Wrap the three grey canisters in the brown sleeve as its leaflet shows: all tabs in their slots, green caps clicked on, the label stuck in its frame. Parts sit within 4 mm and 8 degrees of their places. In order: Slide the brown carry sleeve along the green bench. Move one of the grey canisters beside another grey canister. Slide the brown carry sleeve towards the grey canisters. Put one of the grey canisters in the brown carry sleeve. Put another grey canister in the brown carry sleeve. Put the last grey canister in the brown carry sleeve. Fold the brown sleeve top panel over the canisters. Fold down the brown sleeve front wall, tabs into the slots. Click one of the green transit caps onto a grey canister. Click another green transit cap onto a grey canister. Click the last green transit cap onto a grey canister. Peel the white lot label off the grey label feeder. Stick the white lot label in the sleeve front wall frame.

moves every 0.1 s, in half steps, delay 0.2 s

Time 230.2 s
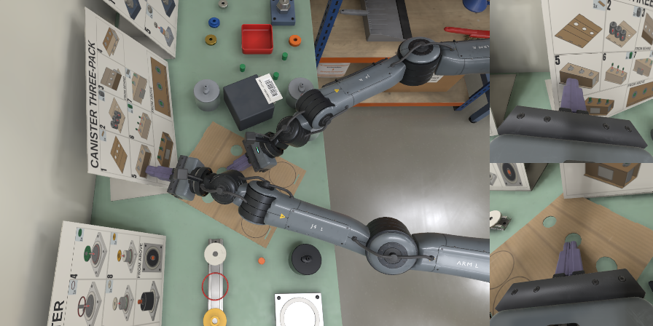C571 R492732323427562472464500593000e609680380 L442706314409531526527500596000e577680267

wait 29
R504512501 L517510493498500496500
R501500498 L533516489498500493500
R500490494 L543520487497502492500
R500482497 L542518492497502492500
R498482511500508500500 L538516493498502493500
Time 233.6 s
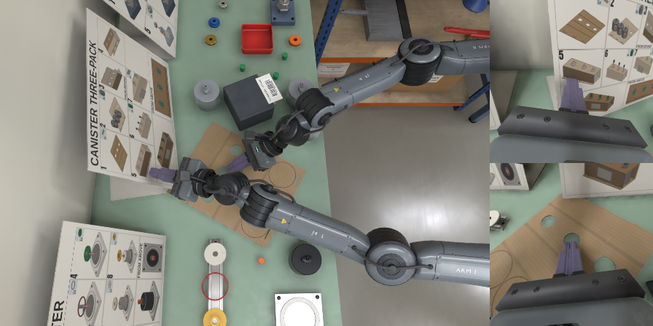C571 R492732323428563472464500593000e608679378 L445707312409534525527500596000e577684259

R500490521500516503500 L539516495498502493500
R504498522500520503500 L539520492498502490500
R506500521500520503500 L539520492498502490500
R503498521500520503500 L535520491498500490500
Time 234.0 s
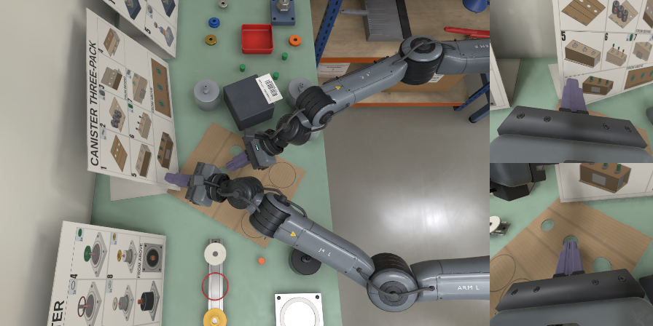C571 R492729324426563476469500595000e608678379 L454711310412540526528500596000e579690247

R503498524500520503500 L532524491496502489500
R503498524499518504500 L532526491496502489500
R504498522499518504500 L532526491496502489500
R504500522500520503500 L533526492496502489500
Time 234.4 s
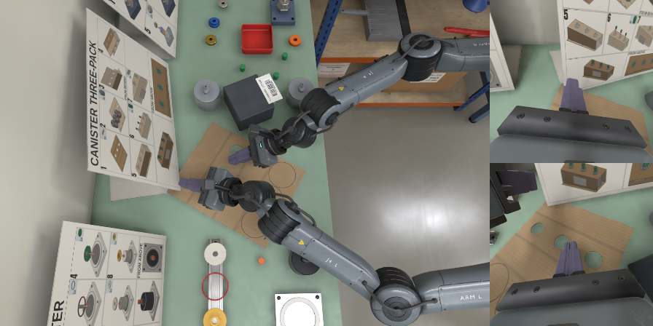C571 R493728330422561489486499599000e609680384 L463716308416548526529500596000e581694240

R504498522500520503500 L532524491496502489500
R504498522500520503500 L532526491496502489500
R504498522500520503500 L532526491496502489500e511516488
R506498521500520503500 L532524494498502490500
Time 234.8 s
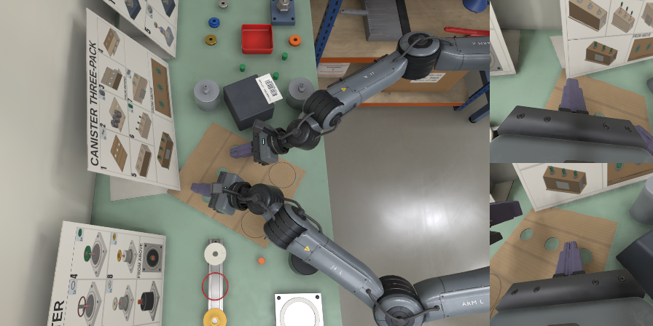C571 R494728334420559499498499600000e609681385 L470721306420554525530500595000e583695237

R504498520499518504500 L531524492498502490500
R502500513500512503500 L518514495
R500500506500504500500
L500500500498500499500
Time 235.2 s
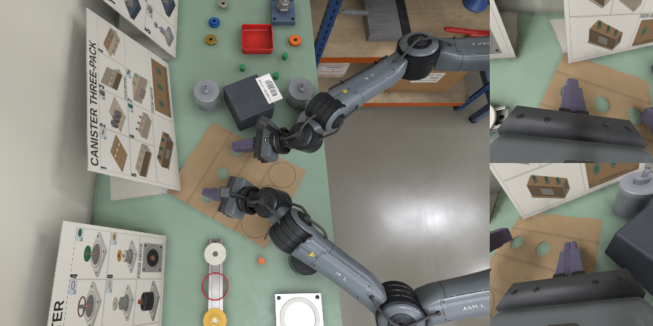C571 R495727339419557511513500599000e610682385 L477727305425561526532500595000e585698234

hold
hold
hold
hold
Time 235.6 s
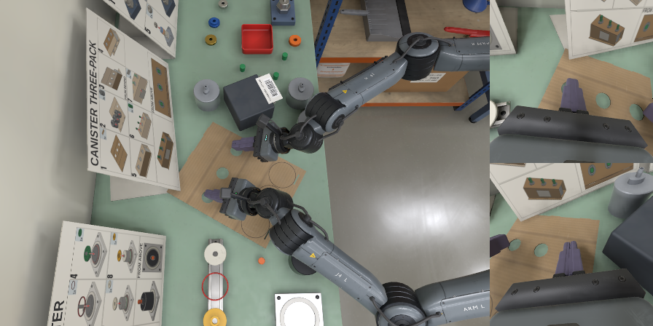C571 R495727340419557512515500599000e610682385 L478727304425562525532500595000e585698234

L497498500
hold
L497498500
hold
L500500500
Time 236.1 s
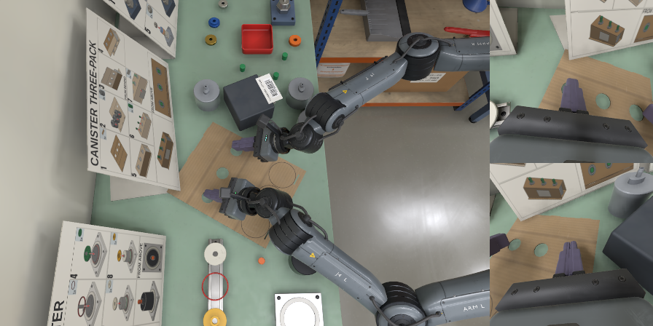C571 R495727340419557512515500599000e610682385 L477727304425562525532500595000e584698234

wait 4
R500500503 L500500503 B500500501
R501500508500502500500 L501500511500502500500 B500500503
R503500518 L498500520 B500500506
R505500525500504500500 L498500527500504500500 B500500509
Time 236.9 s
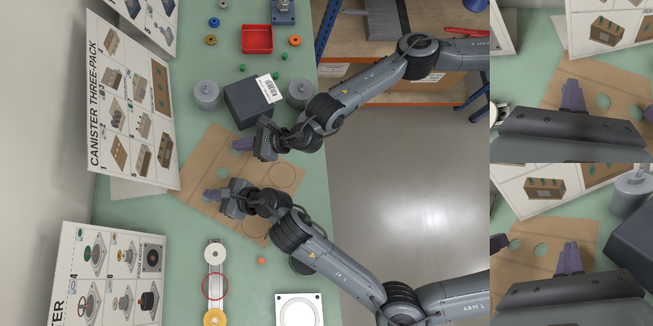C571 R495727340419557512515500599000e610682385 L477727304425562525532500595000e584698234

R504500532500506500500 L500500537500506500500 B500500512
R505500539500506500500 L500500543500506500500 B500500515
R507500543500506500500 L499500547500506500500 B500500517
R508502549500508500500 L499500555500508500500 B500500519
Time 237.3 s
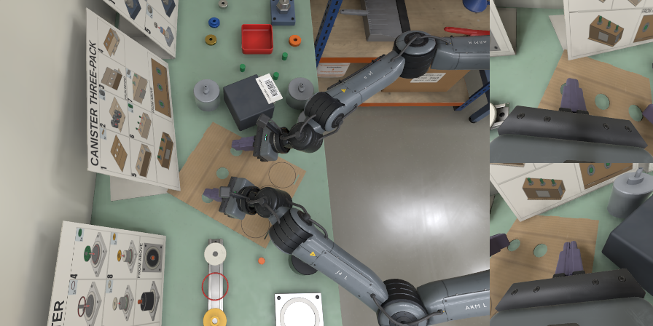C571 R495727340419557512515500599000e608683387 L477727304425562525532500595000e586697235

R509500553500508500500 L498500560500508500500 B500500520
R509500556500508500500 L497500561500508500500 B500500521
R508500558500508500500 L500500564500508500500 B500500522
R508500560500510500500 L500498567500510500500 B500500523
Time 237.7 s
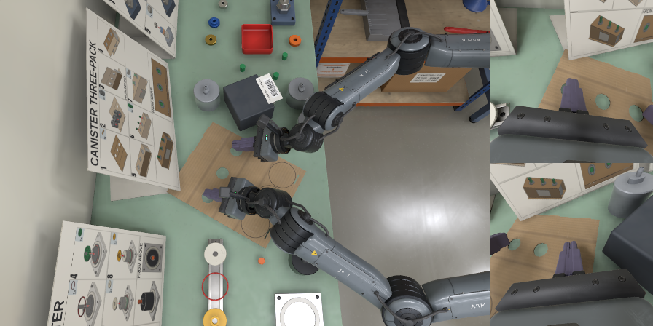C571 R495727340419557512515500599000e606684390 L477727305425562525532500595000e587696237

R510500559500510500500 L500500564500510500500 B500500522
R509502556500508500500 L498500560500508500500 B500500521
R508500555500508500500 L497500558502508501500 B500500520
R508500549500508500500 L499500555500508500500 B500500519
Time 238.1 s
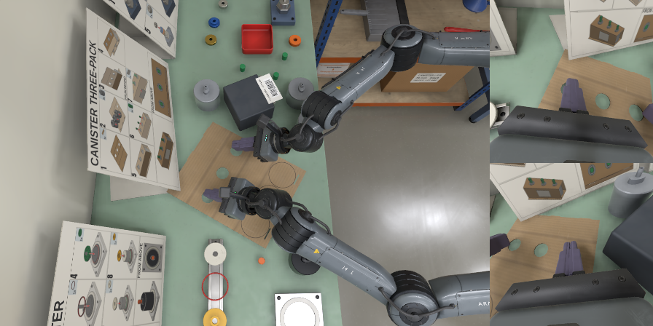C571 R495727340419557512515500599000e602685393 L477727304426562525532500595000e590694240

R507500543500506500500 L500500548500506500500 B500500518
R505500539500506500500 L499498544500506500500 B500500516
R505500534500506500500 L498502536500506500500 B500500513
R503500527 L499500528 B500500510
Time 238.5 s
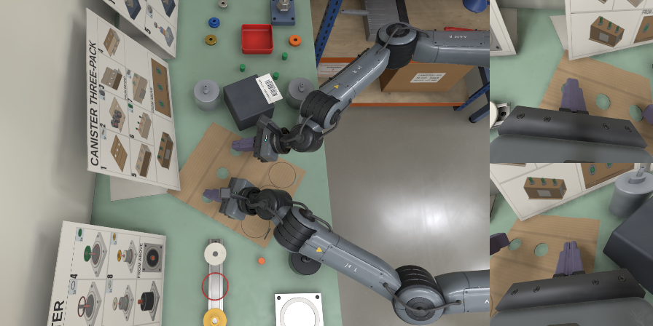C571 R495727339419557512515500599000e600686396 L477727304425562525532500595000e592692242

R503500518500502500500 L500500518500502500500 B500500507
L501498511 B500500504
R500500503
R500500500
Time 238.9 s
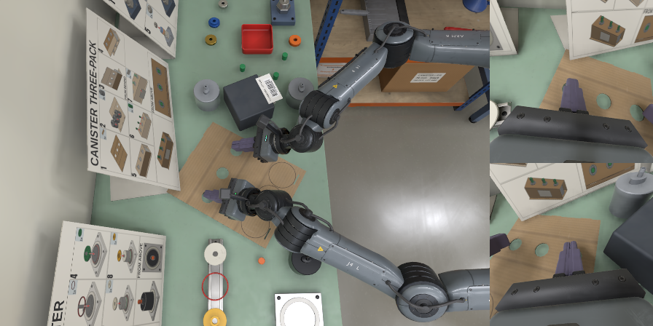C571 R495727339419557512515500599000e598686397 L477727304425562525532500595000e593690244

hold
hold
hold
L500500500
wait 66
R500504500 L497506500
R498510499 L493512502
R498514499 L493514505
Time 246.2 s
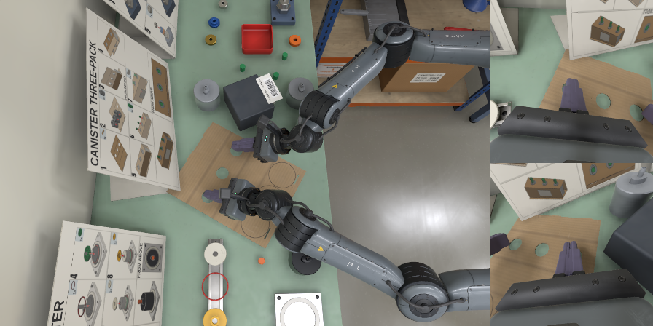C571 R495727339419557512514500599000e598686397 L477727304425562525532500595000e593690244

R498512499 L495514503
R500512500 L493514502
R500512500 L493514502
R500510500 L496510502
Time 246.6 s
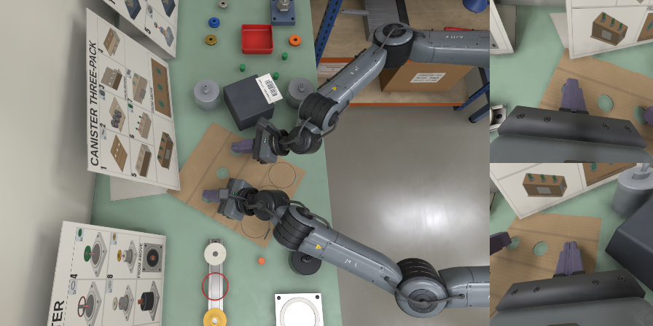C571 R495729339419557512514500599000e598687396 L476729304425562525532500595000e593690246

R500508500 L500510500
R500508500 L501508498
R500508500 L503508500
R497508500 L504506498
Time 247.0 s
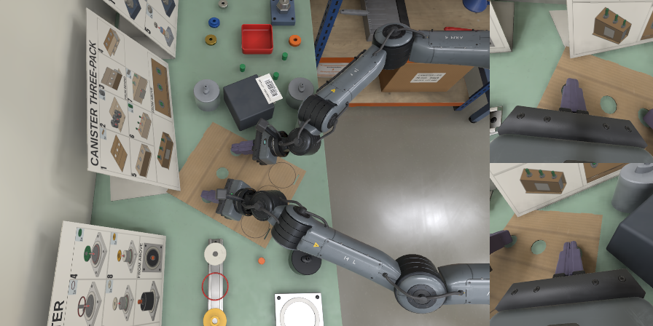C571 R495732339419557512514500599000e598687396 L475732305425562525532500595000e593690248

R493510502 L510510498
R489512504 L512512495
R488514505501502498500 L514514493
R485516505 L517516493
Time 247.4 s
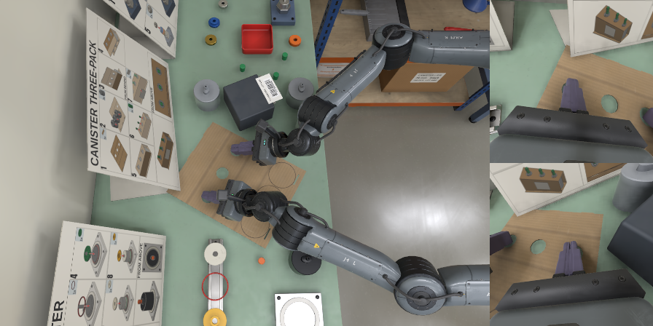C571 R494732339419557512514500599000e598687396 L476732304425561525531500595000e594691247

R483518507 L518518492
R503500500500500500500 L501500498500500500500
hold
R504500498
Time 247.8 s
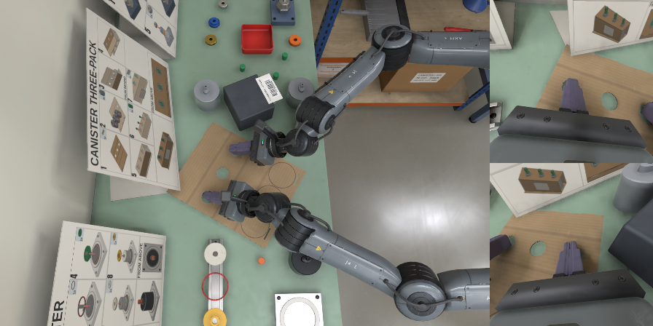C571 R493732339419557512515500599000e598687395 L477732304424559526532500595000e594693244

hold
hold
hold
hold
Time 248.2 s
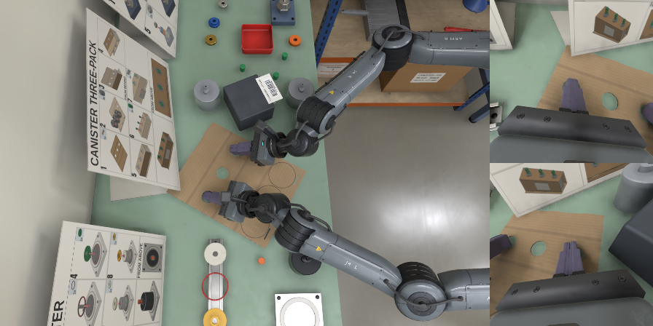C571 R494732339419557512515500599000e598687395 L476732304424559526532500595000e594693244

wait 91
R497502500 L501502498
R495502503 L503502497
R492504503 L504504495
R490506505 L505506494
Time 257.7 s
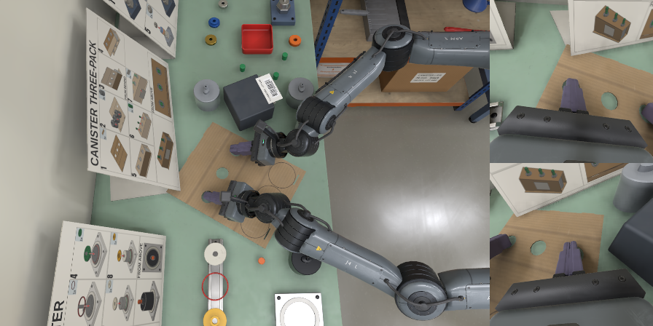C571 R494732339419557512515500599000e598687395 L477732304424560526532500595000e594693244

R490506505 L507506492
R490508505 L507508492
R492508503 L505508491
R490508502 L506508490
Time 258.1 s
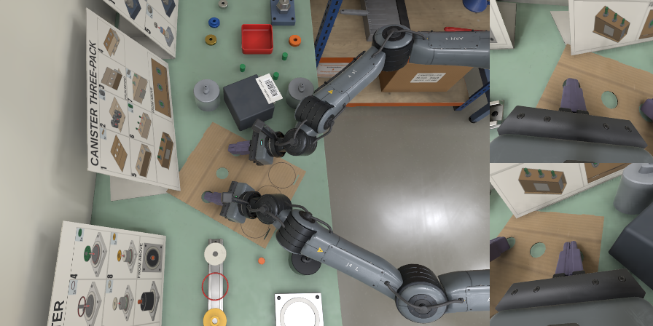C571 R492732339419557512515500599000e597686394 L477732303423559526532500595000e595694243

L506508487
R490508499 L505508486
R490508499 L502508486
R489508498 L502508486
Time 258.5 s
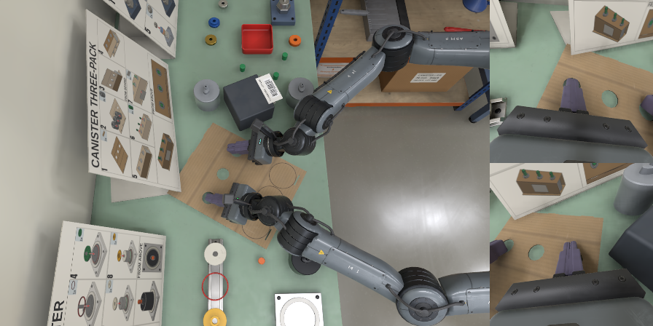C571 R492732339419558512515500599000e597686394 L478732303423559526532499595000e595694241

R489508498 L502508486
R487508499 L502508486
R487508499 L502510486
R490508499 L503510487
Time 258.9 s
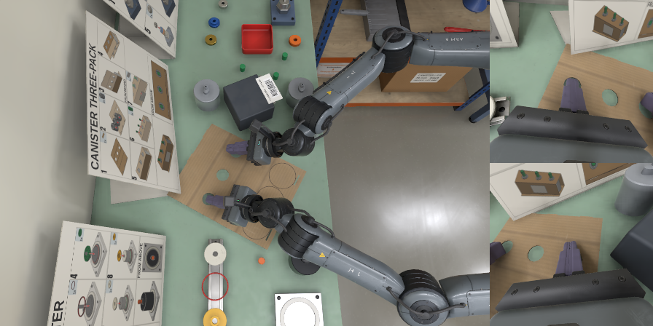C571 R491732339419558512515500599000e597686393 L478732301423559526532499595000e595695240

R490508499 L505510488
R490508499 L503512487
R489508498 L503512487
R489508498 L503512487
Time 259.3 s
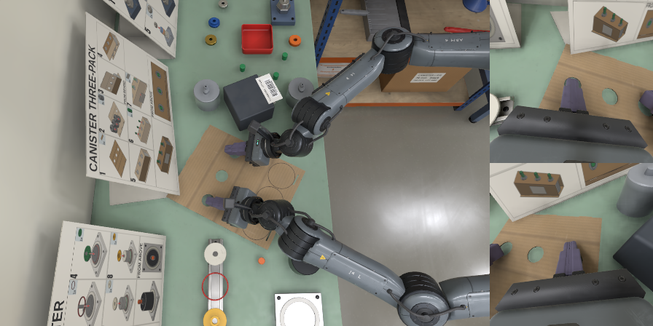C571 R490732338419558512515500599000e596686391 L478732300423558526532499595000e596695239

R487508497 L503512484
R486508498
R487508499 L503512487
R489508501 L503512487
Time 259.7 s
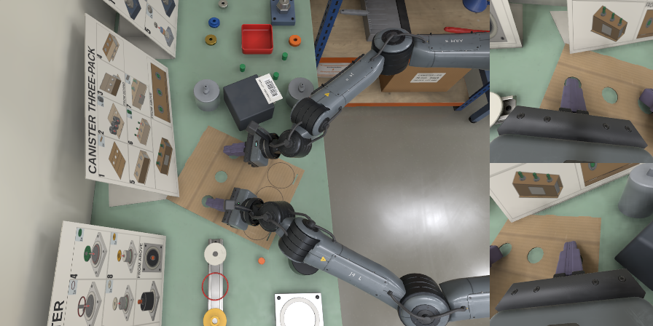C571 R489732338419558512515500599000e596686390 L478732299423558526532499595000e596695238

R487508499 L503512487
R487508499 L503512487
R487508499 L503512487
R489508501 L503512487
